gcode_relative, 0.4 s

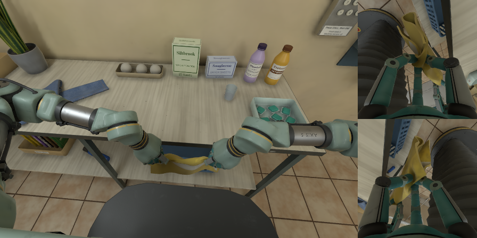R 362 -87 905, 10 31 -95, -99 1 -10, 3, tips 0 -19 143, 1 -1 145, -8 -2 148. L 359 96 905, 10 -31 -95, 99 2 10, 10, tips 0 20 144, 11 -1 144, -8 -3 144. Base. Head 5 50. Camera 103 7 1452, 64 6 -77, 9 -100 0

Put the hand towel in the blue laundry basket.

T1 G91 G1 X0.3 Y-0.1 Z-2.8 A0.0 B0.0 C0.0 S35.4
T2 G91 G1 X-0.1 Y0.1 Z-3.0 A0.0 B0.0 C0.0 S21.0
